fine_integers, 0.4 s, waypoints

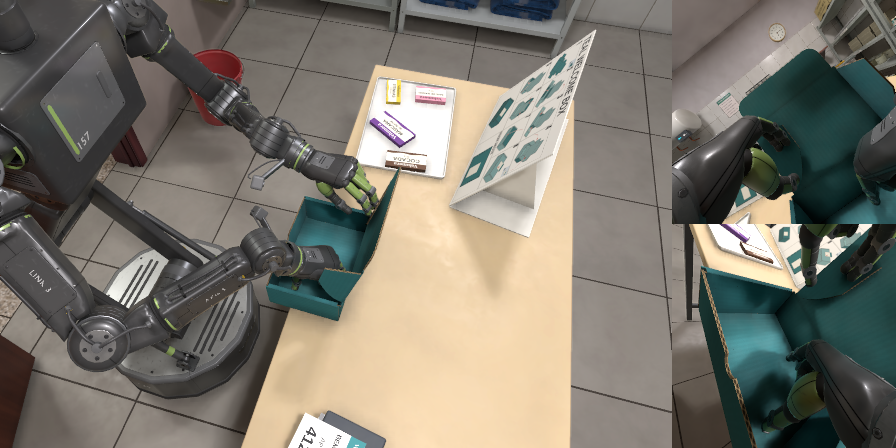R 529 -39 814, 0 -1 -100, 78 63 0, 65, tips 14 -7 124, 15 102 125, 6 45 64, -10 42 57, -22 42 52. L 580 67 947, 61 -10 -79, -78 13 -61, 43, tips 15 -18 124, 24 -76 125, 6 -76 125, -10 -41 66, -21 -39 60. Base. Camera 706 -498 1759, -16 53 -83, 96 29 0
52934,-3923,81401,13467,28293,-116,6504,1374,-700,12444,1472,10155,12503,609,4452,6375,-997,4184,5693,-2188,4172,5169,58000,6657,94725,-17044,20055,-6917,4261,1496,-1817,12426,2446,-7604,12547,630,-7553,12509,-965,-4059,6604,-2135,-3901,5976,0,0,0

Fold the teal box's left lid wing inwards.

52535,-4251,80167,13539,28325,-375,4999,1475,-20,12552,1493,9517,12652,608,4547,6296,-1000,4275,5601,-2159,4186,5145,53927,10323,95173,-16822,21542,-6265,4362,1511,-1831,12451,2392,-7806,12538,574,-7636,12513,-969,-4078,6611,-2098,-3966,5943,2,-4,0
